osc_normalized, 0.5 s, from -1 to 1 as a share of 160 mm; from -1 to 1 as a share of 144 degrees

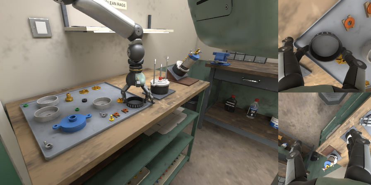R 449 -184 362, 0 0 -100, 0 100 0, 126, tips 0 -75 145, 23 74 147, 0 74 147, -23 74 147. L 469 223 27, -1 0 -100, -6 100 0, 83, tips 0 54 145, 23 -87 141, 0 -48 147, -23 -87 140. Base. Camera -153 219 343, 92 -2 -40, -2 -100 2

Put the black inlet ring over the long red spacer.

[-0.001, 0.005, 0.001, 0.000, 0.000, 0.000, -1.00, 0.000, 0.000, 0.000, 0.000, 0.000, 0.000, 0.000, 0.000, 0.000, 0.000, 0.000, 0.000, -0.141, -0.219, 0.455, -0.001, -0.001, -0.011, -0.09, 0.000, 0.000, 0.000, 0.000, 0.019, 0.008, 0.000, 0.000, 0.000, 0.000, 0.035, 0.019, 0.000, 0.000, 0.000]
